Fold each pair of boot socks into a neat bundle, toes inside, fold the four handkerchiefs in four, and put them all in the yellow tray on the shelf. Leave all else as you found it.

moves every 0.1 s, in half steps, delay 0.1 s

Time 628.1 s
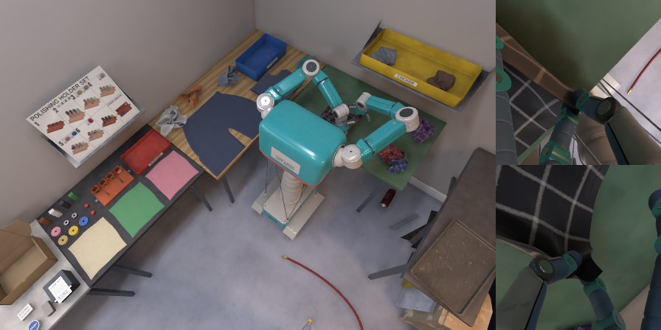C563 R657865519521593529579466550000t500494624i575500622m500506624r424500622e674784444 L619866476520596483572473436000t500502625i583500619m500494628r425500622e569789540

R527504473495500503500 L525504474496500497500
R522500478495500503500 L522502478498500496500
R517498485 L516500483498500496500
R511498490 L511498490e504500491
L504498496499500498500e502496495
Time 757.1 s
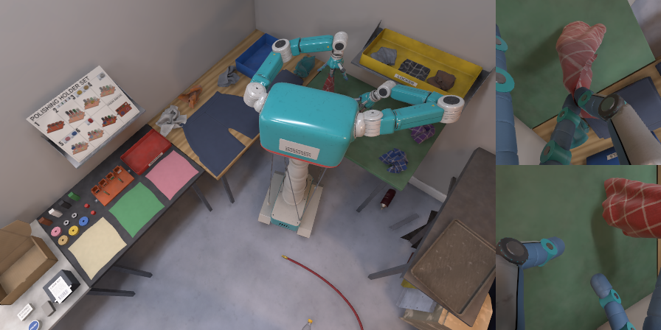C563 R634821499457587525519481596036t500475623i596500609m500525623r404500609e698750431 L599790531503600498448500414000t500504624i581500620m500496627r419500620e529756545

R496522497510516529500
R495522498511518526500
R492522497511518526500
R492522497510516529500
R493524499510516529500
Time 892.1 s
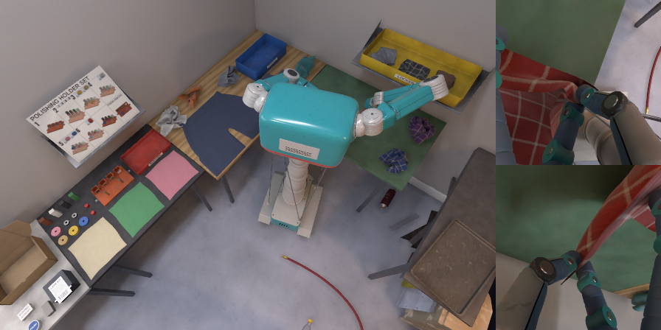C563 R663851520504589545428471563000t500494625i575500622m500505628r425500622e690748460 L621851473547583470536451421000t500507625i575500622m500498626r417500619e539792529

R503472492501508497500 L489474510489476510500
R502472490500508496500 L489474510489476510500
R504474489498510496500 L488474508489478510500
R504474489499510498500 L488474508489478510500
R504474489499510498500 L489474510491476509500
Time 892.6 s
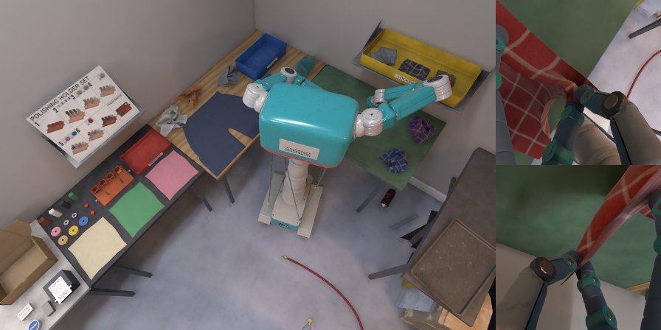C563 R665844518511589544434473570000t500494625i575500622m500505628r425500622e691744456 L618844476546584472556448436000t500507625i575500622m500498626r417500619e536792532

R503474487498510501500 L488474508491476509500
R503474487499510503500 L488474511489476510500
R504474487497510504500e506492477 L488476511489476510500
R504474485497510504500e510496470 L489476510491476509500
R503474483497512504500 L488476508491476509500
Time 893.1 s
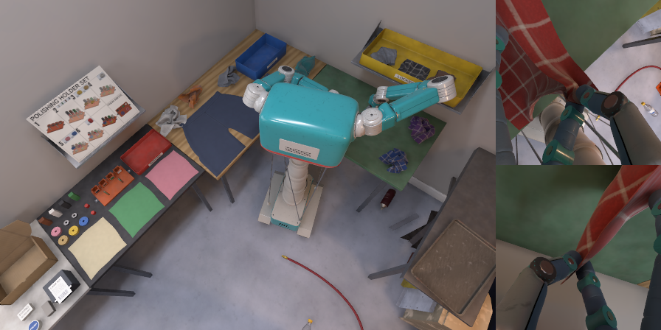C563 R665838515513590542440474576000t500494625i575500622m500505628r425500622e692740452 L615839479544586473572448454000t500507625i575500622m500499626r417500619e533791535

R503474483497512504500 L488474508491476509500
R501474484497510504500 L488474508489478510500
R502476481497510504500 L489474510489478510500
R503474483499510503500 L489476510492476511500
R502474481497512504500 L488474508492476511500
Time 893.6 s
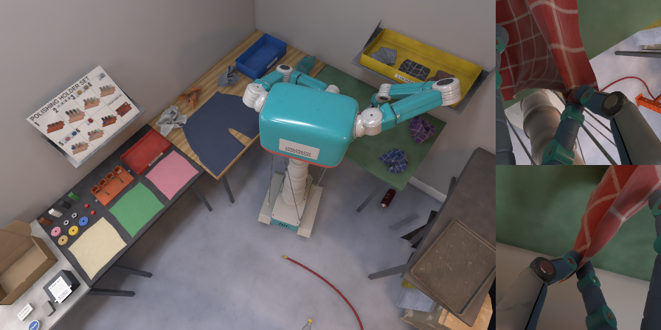C563 R666832510514591538450473582000t500494625i575500622m500505628r425500622e693737445 L612832482542587475585453477000t500507625i575500622m500499626r417500619e531790536

R502474481497512504500 L490474507489476510500
R503474483497510504500 L491474509489476510500
R503474483497510504500 L490474507491476509500
R503474483496512504500 L492474506493476508500
R503474483496512504500 L491474504494476510500
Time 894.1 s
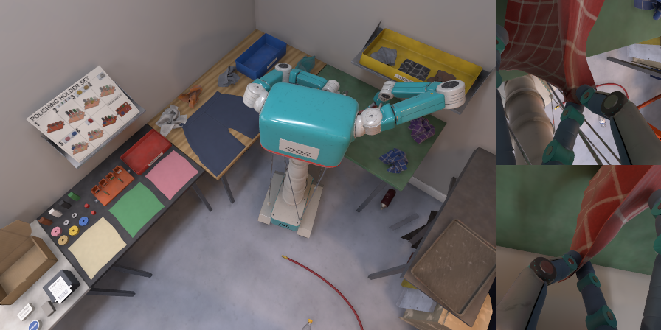C563 R667825505514593534460474588000t500494625i575500622m500505628r425500622e694734439 L609825484539589476592460501000t500507625i575500622m500499626r417500619e530789538

R503474483496510504500 L492472506492476511500
R503474483496510504500 L491472504491476509500
R503474483496512504500 L491472504493476508500
R501474484494512505500 L493474504494476510500
R502476481494512505500 L494472505494474510500
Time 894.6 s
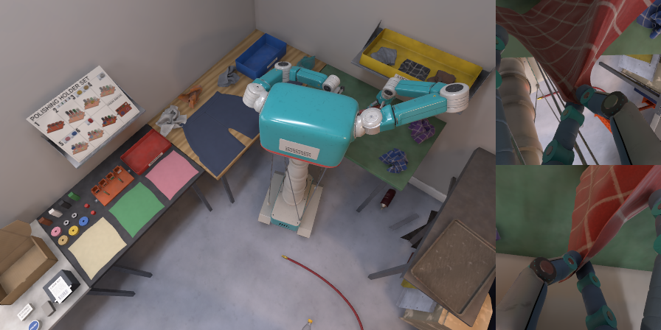C563 R668819501513595529470476593000t500494625i575500622m500505628r425500622e694732432 L607819486536591479592469524000t500507625i575500622m500499626r417500619e531786539

R503476483496512504500 L494472505494474510500
R503474483496510504500 L493472504493476508500
R501476484496510504500 L495476503493480508500
R500480487496508504500 L496480502495482507500
R500486491497506504500 L498484501496488504500
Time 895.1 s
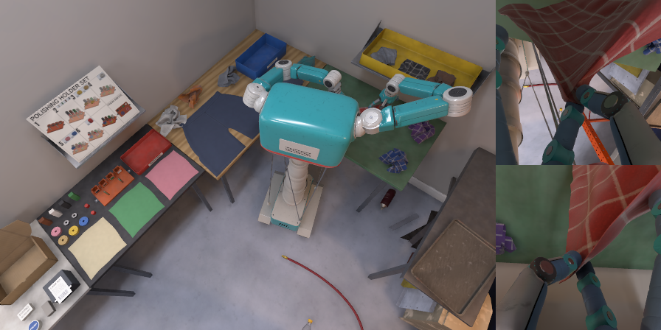C563 R668813496511597523481479596000t500494625i575500622m500505628r425500622e693730426 L605812488533592480587479545000t500507625i575500622m500499626r417500619e532784539

R502490495 L498490501497492504500
R500494496500502500500 L498494501
hold
hold
hold
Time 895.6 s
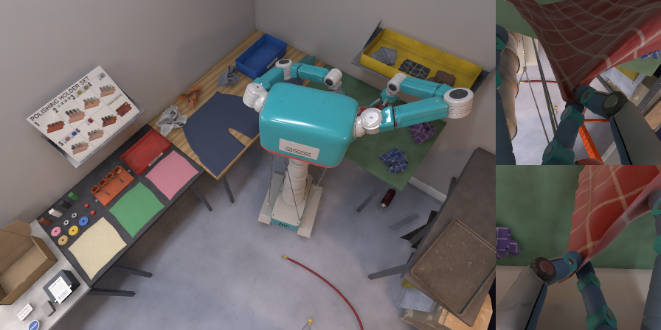C563 R668812495511597522483480597000t500494625i575500622m500505628r425500622e693730424 L605811488532593480585482550000t500507625i575500622m500499626r417500619e533782539

hold
hold
hold
hold
hold
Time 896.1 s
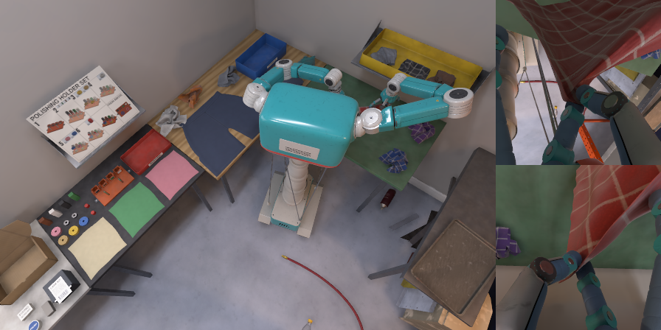C563 R669812495511597522483480597000t500494625i575500622m500505628r425500622e693730425 L605811488532593480585482550000t500507625i575500622m500499626r417500619e533782539

hold
hold
hold
hold
hold
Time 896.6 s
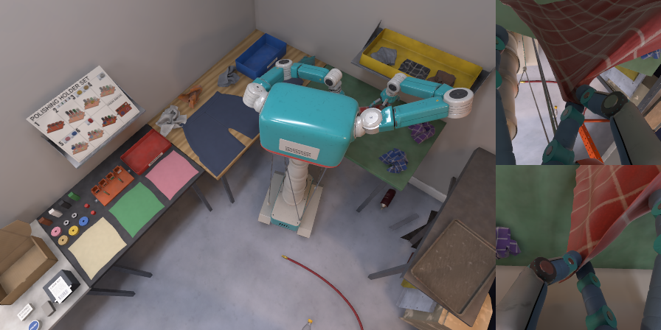C563 R669812495511597522483480597000t500494625i575500622m500505628r425500622e693730425 L605811488532593480585482550000t500507625i575500622m500499626r417500619e533782539

R496496502 L496496497500498500500
R492498506500498500500 L492498497500496500500
R486498512501496497500 L487498497498494501500
R479500517503494496500 L482500496496492502500
R471502523504490496500e493486544 L475500495495490503500
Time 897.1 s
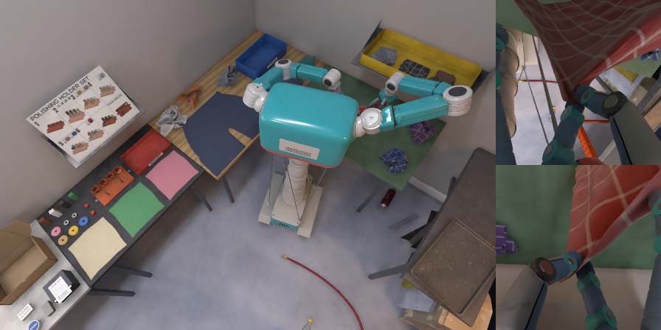C563 R666812497511597523481480596000t500494625i575500622m500505628r425500622e693730427 L603811488532593481583483553000t500507625i575500622m500499626r417500619e532783539

R467502528504490494500 L470502495493488504500
R465504529504490494500 L470504497493486504500
R464506531504488494500 L472506498496486504500
R466506531504488496500 L475506499496486504500
R467506532504488496500 L476506501493486504500
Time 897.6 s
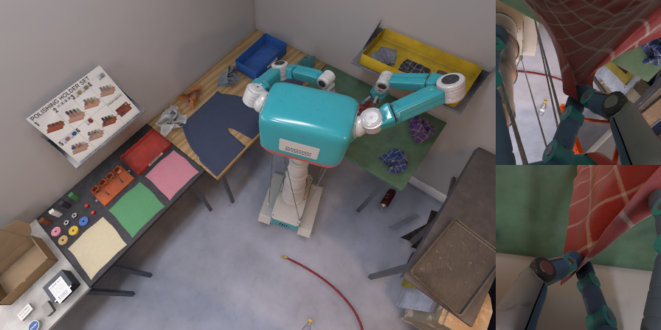C563 R658814506514595527470478593000t500494625i575500622m500505628r425500622e691727441 L596813487531593479577488563000t500507625i575500622m500499626r417500619e527786541

R467508532504488494500 L476506505493488504500
R467510532504488494500 L480508510496488504500
R470510533506490495500 L484510513497488504500
R473512531506490495500e480502548 L486512512497490504500
R474514533506488495500 L485512514497492504500
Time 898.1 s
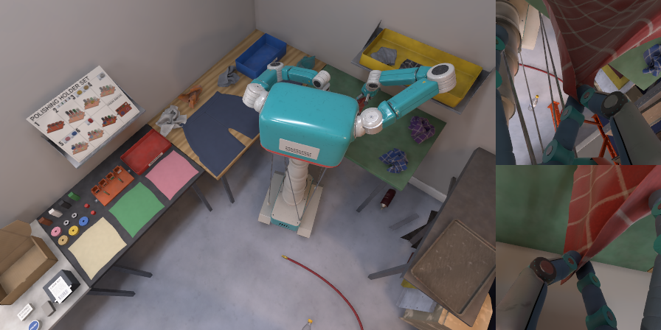C563 R650816514516594532461476589000t500494625i575500622m500505628r425500622e687728455 L591815489531593478570494571000t500507625i575500622m500499626r417500619e521790542

R476514537506488495500 L485514514499492503500
R479516538506490495500 L486518516499492503500
R479518538506490495500 L488520515500490504500
R479520538506488495500 L486520516498490505500
R479520538506488495500 L484520517497492504500
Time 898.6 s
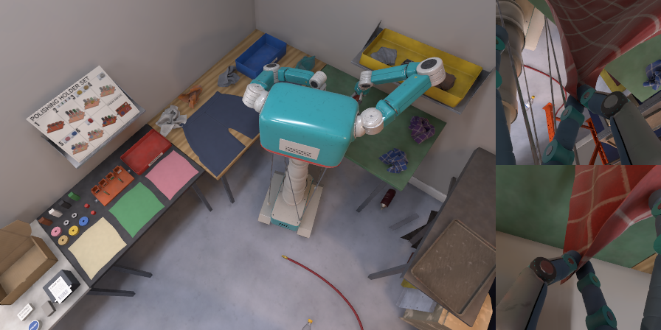C563 R643822526517591539450474582000t500494625i575500622m500505628r425500622e681731468 L587821494529594480563497578000t500507625i575500622m500499626r417500619e516793543

R479520538506490495500 L486520516499492503500
R476518537505490497500 L486520516499494503500
R477518534504490500500 L485520519501496502500
R477520534504492500500 L485520519
R478520536503492501500e476520532 L485520519502500499500
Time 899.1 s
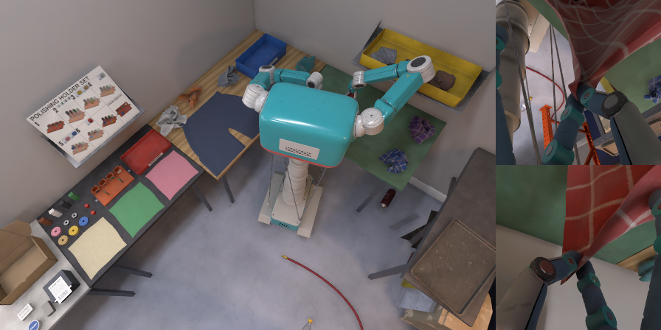C563 R637828536515588545441472576000t500494625i575500622m500505627r425500622e676737477 L583827500528594480559499581000t500507625i575500622m500499626r417500619e509796544

R478522536503492501500e477518530 L485522519
R477522534504492503500 L486524521
R476522532502492504500 L486524521502498499500
R477520534502492504500 L486522521
R474520533503492501500 L483522520502500499500
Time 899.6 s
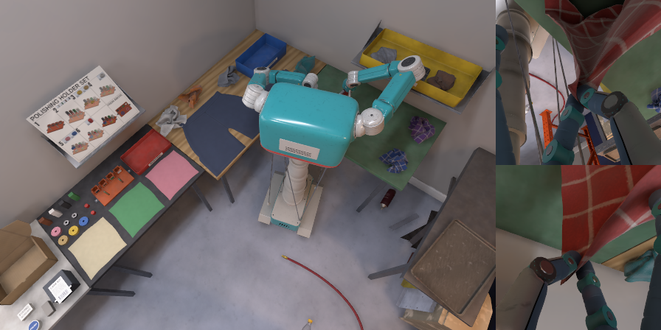C563 R631835546510588547437469571000t500494625i575500622m500505627r425500622e671742485 L580833505529594482558498581000t500507625i575500622m500499626r417500619e501798544

R474520533503492501500 L481522521
R473520531504492503500 L483522520502500499500
R472520530504492503500 L483522520502502499500
R470518529502492504500 L481520521504504498500
R469516531500494504500 L479520520505506497500
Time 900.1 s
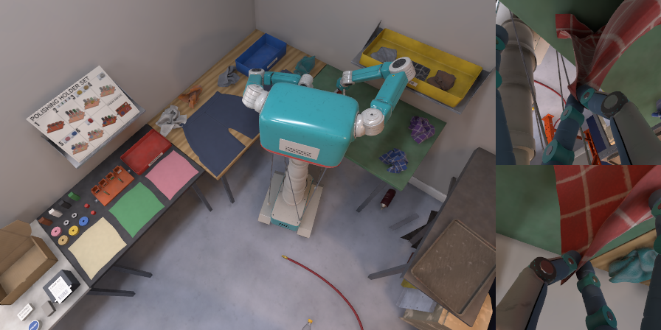C563 R623841555505587550432466565000t500494625i575500622m500505627r425500622e665749491 L575840511530594483559496581000t500507625i575500622m500499626r417500619e493800544

R469518531501494506500e469520522 L479518520505510497500
R468518530499494507500e470518520 L480518519505510497500
R468516530499494507500 L479520522507510496500
R468516530499494507500 L479520520507510496500
R466514531501494506500 L479516522507510496500
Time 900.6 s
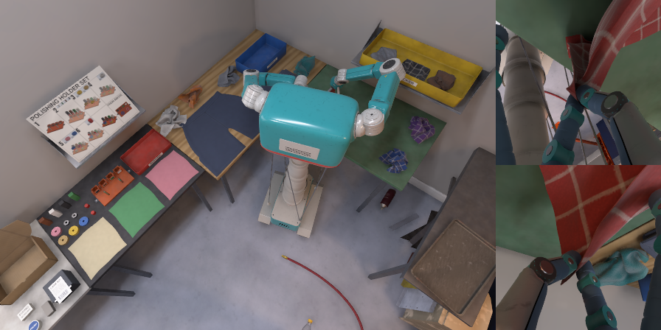C563 R616846563498587549431463562000t500494625i575500622m500505627r425500622e657755496 L571845517531594485565491576000t500507625i575500622m500499626r417500619e485800544

R465514529501494506500 L477516521505510497500
R465514529501494506500 L476516519505510497500
R466512531501494506500 L474514520507512496500
R466512531499494507500 L475512522507512496500
R465510529499496507500 L473512522509514496500
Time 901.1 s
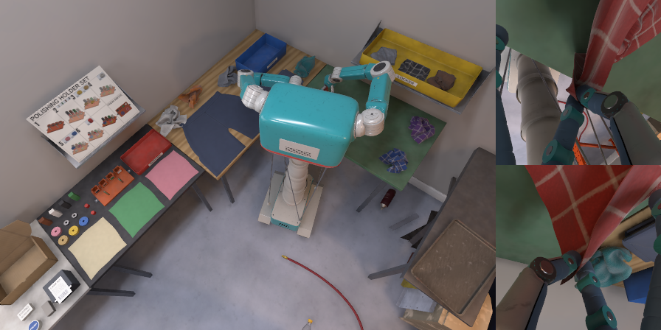C563 R605851572489587549430459558000t500494625i575500622m500505627r425500622e650762500 L564851523533594488572484567000t500507625i575500622m500498626r417500619e477799543

R465510529499496507500 L472512521509516496500
R463510530499498507500 L471510522511518495500
R464508531499498507500 L471508522511518495500
R464506531499498507500 L469508522511518495500
R465504529499498507500 L471506522509518496500
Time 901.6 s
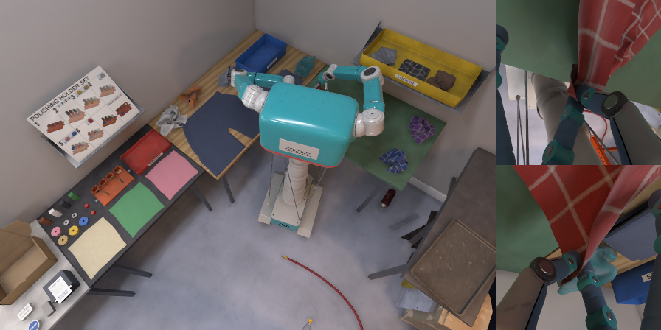C563 R597854580482587547431455557000t500494625i575500622m500505627r425500622e640771502 L557854529535593491580475555000t500507625i575500622m500498626r417500619e468797542

R470504524501498506500 L474504520509514496500
R476502519500498504500 L479502517507510496500
R482500513 L487502509505508497500
R490500507501500502500 L491500504
R496498502 L496498502501502502500
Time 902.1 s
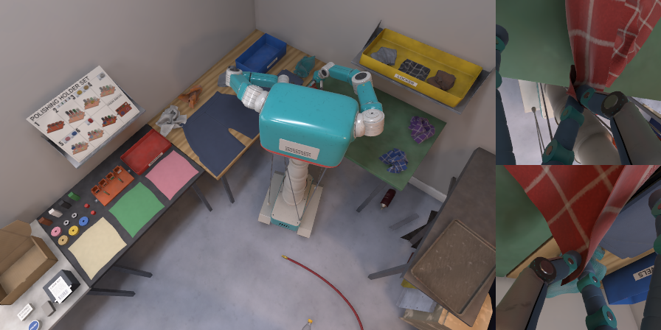C563 R590856586477586546433452557000t500494625i575500622m500505627r425500622e630779502 L551855534538592493585469543000t500507625i575500622m500498626r417500619e461794541

hold
hold
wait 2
L499498498
hold
hold
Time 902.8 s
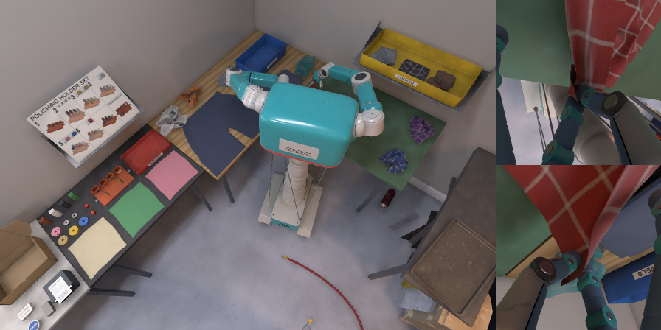C563 R589856586477586546433452556000t500494625i575500622m500505627r425500622e630780502 L551856535537593493585469542000t500507625i575500622m500498626r417500619e461793541

R503496496 L500498496501502497500
R505496493 L503498492
R510496488503502496500e512480505 L505496488504504498500
R515496486504504496500 L509496487505504497500
R521496480504504496500 L512498483504506496500
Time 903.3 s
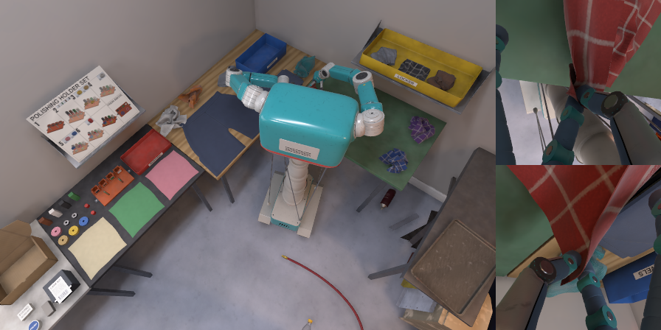C563 R590856585478586547433452556000t500494625i575500622m500505627r425500622e632778502 L552856534538592493586468540000t500507625i575500622m500498626r417500619e461794541

R525496474504504494500 L513500478504508496500
R526496471505504493500 L515500477506508495500e512508501
R526496471505504493500 L517500476506508495500
R527498473504504496500 L518500478506508495500
R527498473504504496500 L518502478506508495500
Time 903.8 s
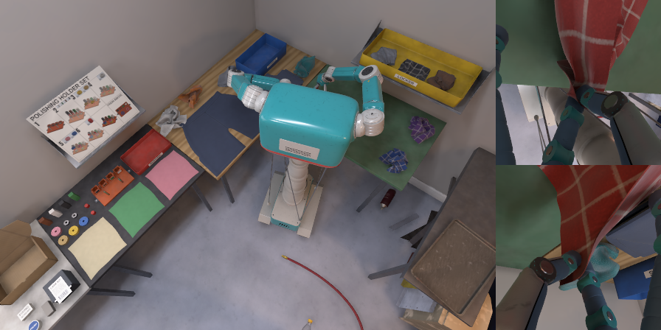C563 R597855580485584552432453557000t500494625i575500622m500505627r425500622e639769502 L556856528542591495587462533000t500507625i575500622m500498626r417500619e463796541

R527500473e526484494 L518504478506508495500
R525502474 L518506478507508496500
R525508474 L519508479507508496500
R525510474500502500500 L521508478506508495500
R526510476502502499500 L521510478506508495500
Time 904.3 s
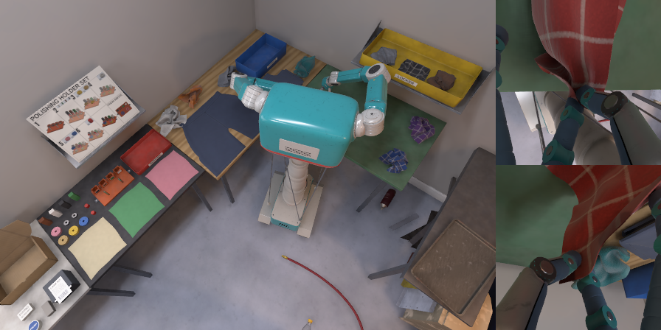C563 R604856573488583554432454557000t500494625i575500622m500505627r425500622e647766501 L561858523545589497587457524000t500507625i575500622m500498626r417500619e467801540

R523512475 L521512478506508495500
R523514475 L521512478506508495500
R524512477498500501500 L519512479506508495500
R522514478496500504500 L519514479506508495500
R523516479495498507500 L519516479506508495500
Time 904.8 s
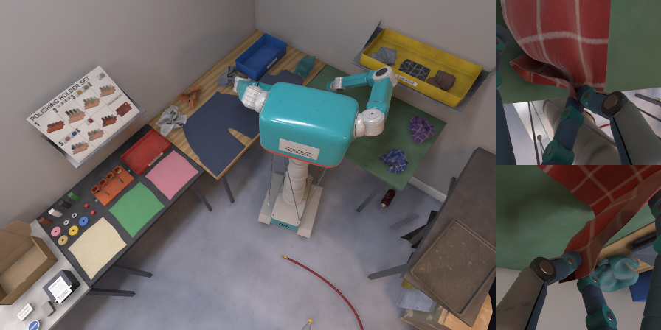C563 R611860567488583554433453557000t500494625i575500622m500505627r425500622e654769497 L566862518549587499586452515000t500507625i575500622m500498626r417500619e471807538

R522520478495498507500 L519518479506508495500
R522522478495498507500 L519520479509508496500
R519522479495498507500e512506492 L519522479508508494500
R521522483496500509500e510506493 L516522483506508495500
R519524484494500510500 L514522484505508497500
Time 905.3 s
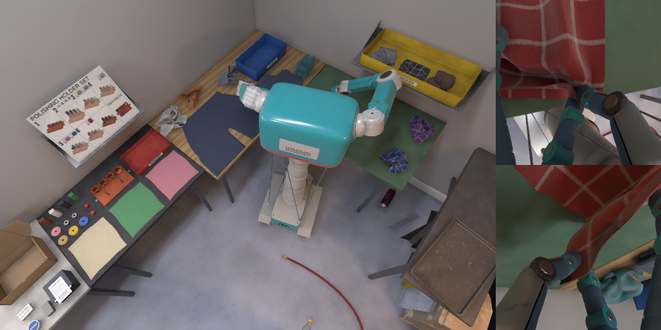C563 R616866562483585550435452558000t500494625i575500622m500505627r425500622e659771494 L571867513553585501585447506000t500507625i575500622m500498626r417500619e475813534

R518526482492498511500 L514524484504506498500
R516526483492498511500 L512524485e515514490
R515526486492498511500 L509524487e512514489
R512522489493498508500 L508520489e510514488
R511514495495500507500 L506516490e508512489
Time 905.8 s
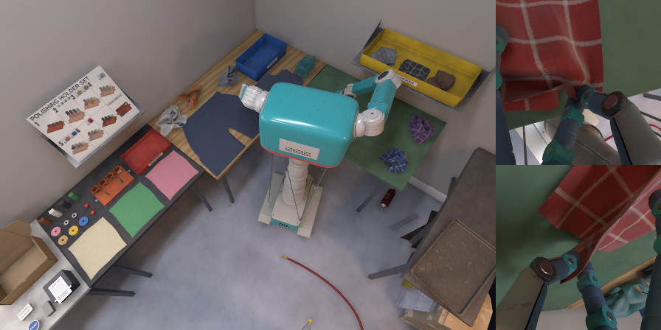C563 R621874557473586544439450561000t500494625i575500622m500505627r425500622e657770496 L576874509555584500584445501000t500507625i575500622m500498626r417500619e479817531

R507508496496500504500 L503510492e505508493
R504504496 L502504495e503504496
R503500496498500501500 Le501502497
R501500497
hold
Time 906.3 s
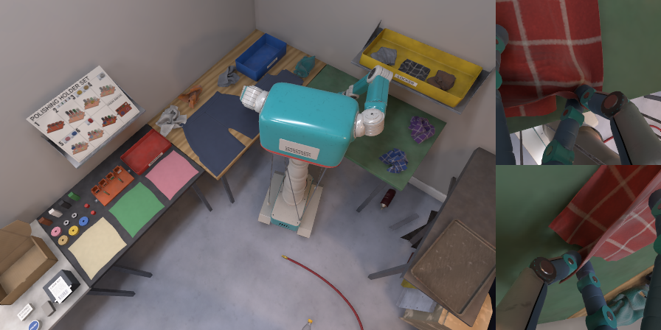C563 R623877556469586541440449562000t500494625i575500622m500505627r425500622e647768500 L577877508555584500584445501000t500507625i575500622m500498626r417500619e480819529

hold
L499498498
hold
hold
R501500497e516506492 L499500498
R502504495e523512488 L499504498
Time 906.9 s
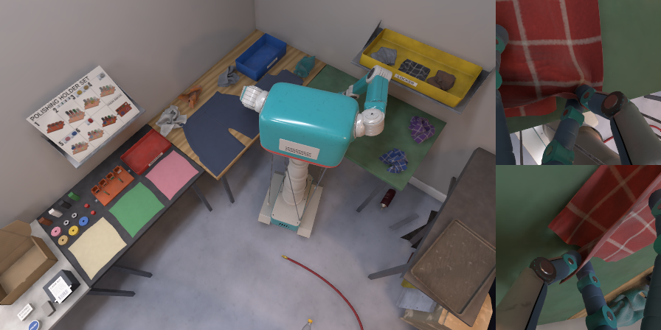C563 R623877557469586541440449562000t500494625i575500622m500505627r425500622e647768500 L577877508555584501584445501000t500507625i575500622m500498626r417500619e480819529

R504508491e520516490 L499508498
R505510493503500501500e515514490 L497508499
R505512493e513518491 L496510497
R505510493e512516492 L496510497
R505506493 L498506496
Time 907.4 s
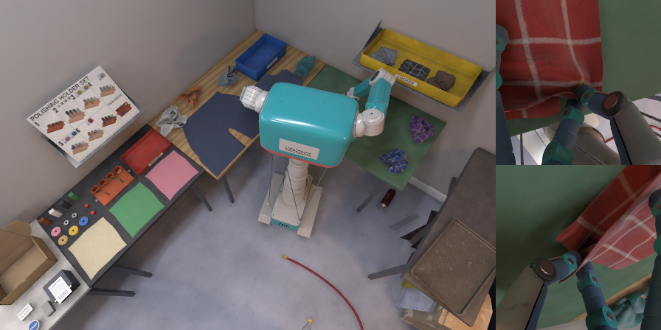C563 R624880555469586541441449562000t500494625i575500622m500505627r425500622e652772498 L576880508555584501584445501000t500507625i575500622m500498626r417500619e480819528

R502502495 L499502498
hold
R499498498
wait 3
Rt500515491i501500500m500476486r499500500 L499498498t500485491i502500500m500520488r497500498
Rt500506495i508500496m500487493r492500496 Lt500495495i507500497m500507495r496500497
Rt500494497i515500491m500504496r485500491 Lt500509498i515500492m500489499r491500493
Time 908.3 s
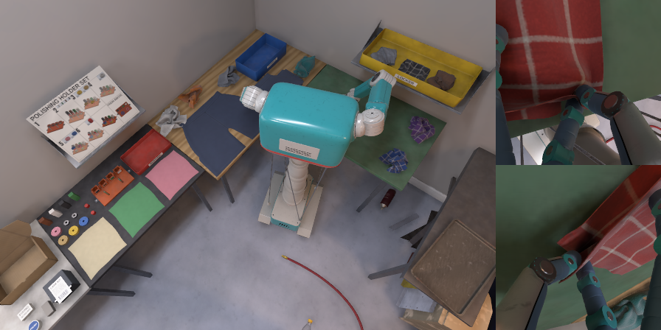C563 R625882554469586541441449562000t500494625i575500622m500505627r424500622e653773497 L576881508555584501584445501000t500507625i575500622m500498626r417500619e480820528

Rt500488499i515500491m500515498 Lt500511498i515500491m500479498r492500494
Rt500488500i511500492m500518498r489500492 Lt500516499i512500492m500476498
Rt500492500i508500494m500512498r493500495 Lt500510500i507500494m500484498
Rt500498500i506500495m500504499 Li505500496m500493499r496500497
Ri504500497m500500499r497500498
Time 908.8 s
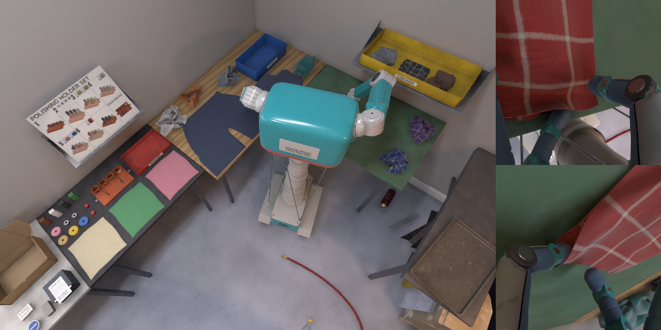C563 R625882554469586541441448562021t500483623i591500612m500517624r409500612e653773497 L576881508555584501584445501026t500520623i592500612m500481624r411500615e480820528

Rm500499500r498500498 Lr497500497
Lm500497501r497500497
Rr499500499 Li502500498r497500497
Lr494500495
hold
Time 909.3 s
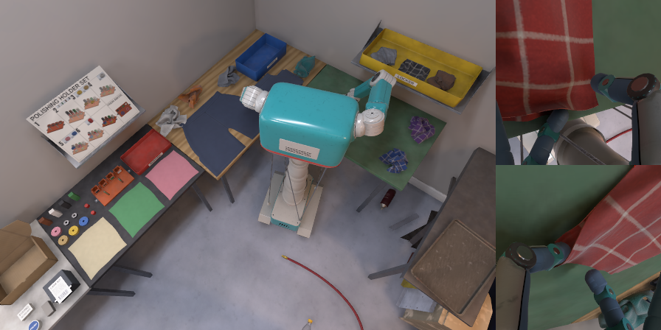C563 R625882554469586541441448562022t500482623i597500608m500518623r404500609e653773497 L576881508555584501584445501031t500523623i595500610m500478622r409500613e480820528

R501498497 L501496497500498500500m500497501
R504498494 L503492496
R509496491 L504490494m500497501
R513494487 L504488491m500499500
R518492482 L504486487m500501500
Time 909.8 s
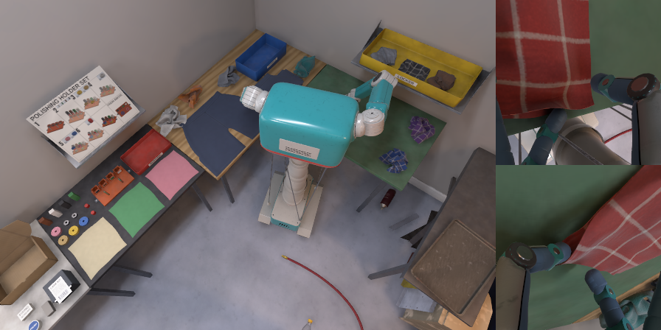C563 R626882553469586541441449562022t500482623i597500608m500518623r404500608e654773496 L576880507555584501584445502034t500523623i595500610m500476623r404500608e480820527

R519490479 L505482484
R519486479 L504478482
R514486479 L502474486m500501500
R508484485 L497474490
R500482491 L496474493
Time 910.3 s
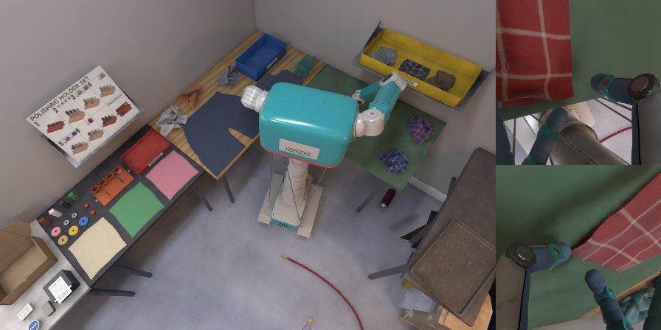C563 R631879548469586541441449562022t500482623i597500608m500518623r404500608e664772491 L577875503555584501584445502033t500523623i595500610m500477623r403500608e481821527

R492480493 L495476494e500492509
R488480490 L495476494
R490478489 L494476496
R487476488 L494476496
R482474487 L493478499
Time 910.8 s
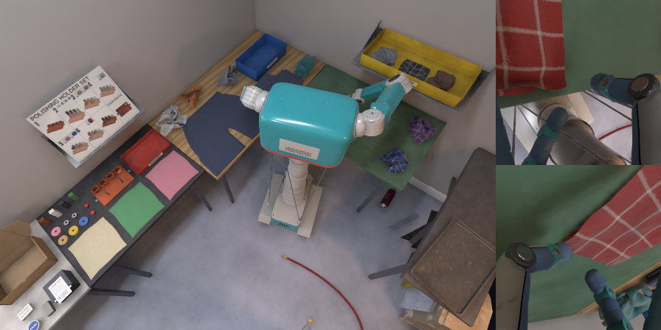C563 R629874546469586541441449562022t500482623i597500608m500518623r404500608e669771488 L576869502555584501584445502033t500523623i595500610m500477623r403500608e481819529

R482472487 L491478500
R479470486 L490478503
R478472487 L488480504
R479476488 L488482504
R485480492 L492486502
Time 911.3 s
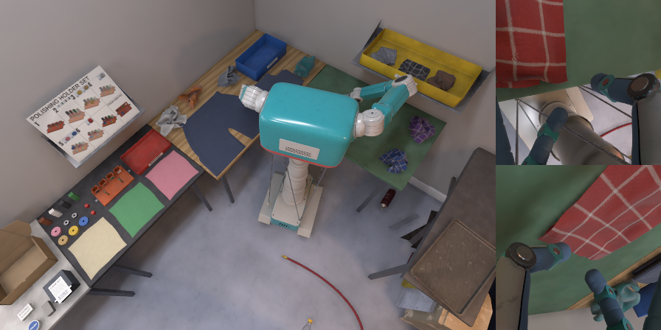C563 R624868543469586541441449562022t500482623i597500608m500518623r404500608e674770483 L573864503555584501584445502033t500523623i595500610m500477623r403500608e479817531

R490486494 L495490503
R494490496
hold
hold
hold
R499496498500502500500t500494500m500507500 L496494500502502499500t500502500m500498500
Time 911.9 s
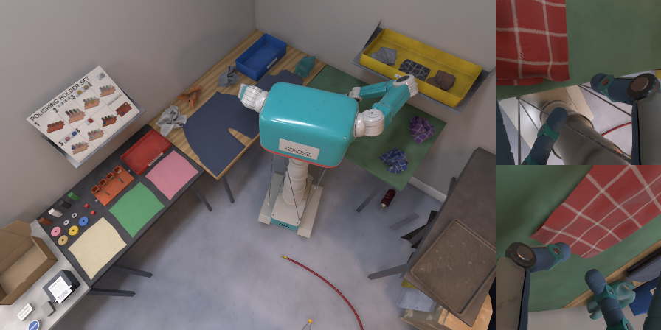C563 R622865542469586541441449562022t500482623i597500608m500518623r404500608e675769483 L572863503555584501584445502033t500523623i595500610m500477623r403500608e477816531

R496496497498504501500t500487500m500513500 L490492503504504498500
R493496495496510500500 L484488508507508496500t500501500
R490496494494516501500 L479484511510512493500
R487494493492522502500 L471478514512516492500
R485494492489528501500 L465474515515518490500
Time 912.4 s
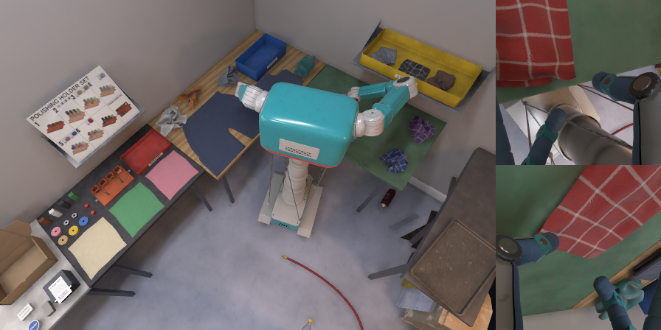C563 R621865541472587541447451569047t500469623i597500608m500530623r404500608e675770482 L569860505558581502581442492036t500525623i595500610m500475623r403500608e473813533

R481494494489530501500 L464474518517520489500e452458515
R479496493489530501500 L464474518517522489500e451454514
R479496495489530501500 L467474519515522490500e447462502
R479496495487530502500 L470476520515522490500e445472492
R479498493487528502500 L470478520516522487500e445474488
